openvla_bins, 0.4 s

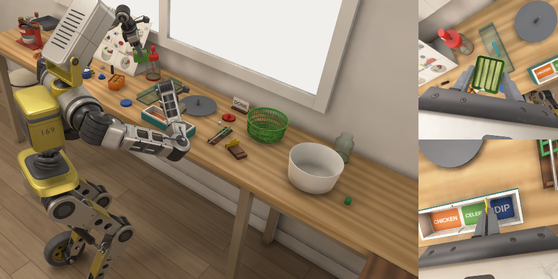R -142 -87 1784, 14 58 81, 80 41 -44, 2. L -326 -423 1902, 23 59 78, 22 74 -63, 59. Base. Camera 1081, 8 -79 -60

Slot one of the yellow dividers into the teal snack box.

127 136 134 128 128 128 0 128 128 128 128 128 128 129 128 128 128
